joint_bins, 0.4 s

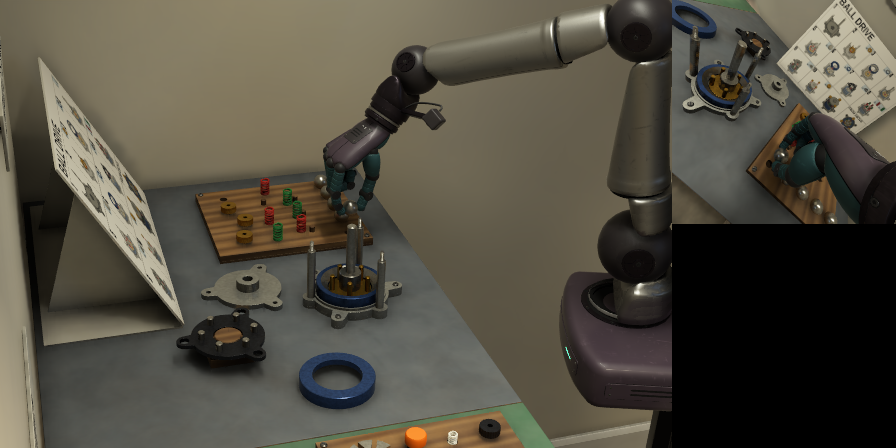R joints 7 7 -14 103 40 51 -73, 505 -50 54, 2 -1 -100, 85 53 1, 10, tips 15 29 124, 16 64 125, 6 44 68, -10 40 60, -21 39 54. Torso joints 493. Base. Camera 454 1466 844, 4 -88 -48, -100 -6 3

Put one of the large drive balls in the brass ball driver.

125 118 136 125 132 147 91 0 128 128 128 128 128 128 128 128 126 128 129 127 128 129 127 128 128 128 128
